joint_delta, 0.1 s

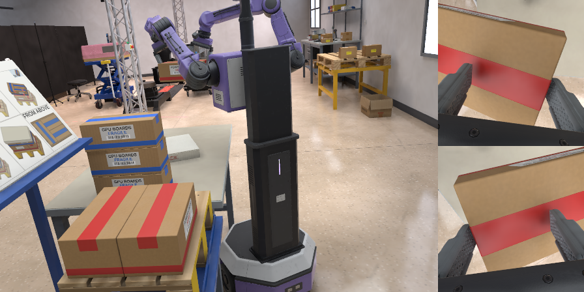R joints 159 0 55 88 -1 -71 119, 430 106 423, 23 25 -94, 62 71 34, 94. L joints 143 16 20 57 38 -129 13, 548 241 426, -24 -25 -94, 62 71 -35, 94. Torso joints 712. Base. Camera -1370 749 565, 88 -35 -32, -39 -91 -9

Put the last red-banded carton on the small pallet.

R499511509499477528505500 L507506510509530486515500 B500500500
